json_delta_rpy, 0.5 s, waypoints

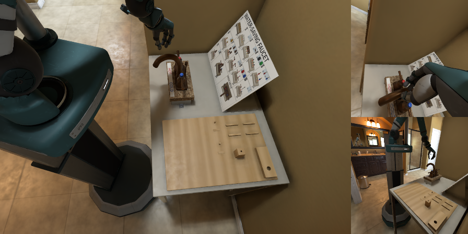R 219 412 288, -8 -4 -100, 47 88 -7, 12, tips 15 33 124, 24 60 126, 6 60 125. Base. Camera 408 -139 772, -10 46 -88, 97 26 2

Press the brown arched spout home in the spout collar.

{"arm": {"position": {"x": -5.5, "y": -0.5, "z": 1.1}, "rotation": {"roll": -1.7, "pitch": -12.6, "yaw": 18.5}, "thumb": {"thumb_x": -0.1, "thumb_y": 0.2, "thumb_z": 0.0}, "index": {"index_x": 0.1, "index_y": 0.2, "index_z": 0.1}, "middle": {"middle_x": 0.0, "middle_y": 0.6, "middle_z": -0.6}}}
